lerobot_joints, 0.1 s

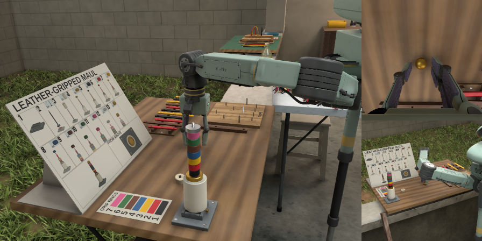R joints -59 109 87 108 71 88 -120, 692 27 33, 0 1 -100, 94 -33 0, 46. Torso joints 606. Base. Camera 735 983 492, 0 -92 -38, -100 1 -4
{"j1.pos": -59.2, "j2.pos": 109.2, "j3.pos": 86.6, "j4.pos": 107.8, "j5.pos": 71.0, "j6.pos": 87.8, "j7.pos": -119.6, "grip.pos": 38, "t1.pos": 605.8, "forward.pos": 0.0, "left.pos": 0.0, "turn_left.pos": 0.0}

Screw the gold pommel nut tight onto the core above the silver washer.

{"j1.pos": -59.1, "j2.pos": 108.3, "j3.pos": 87.9, "j4.pos": 108.5, "j5.pos": 72.2, "j6.pos": 86.6, "j7.pos": -120.0, "grip.pos": 38, "t1.pos": 605.8, "forward.pos": 0.0, "left.pos": 0.0, "turn_left.pos": 0.0}
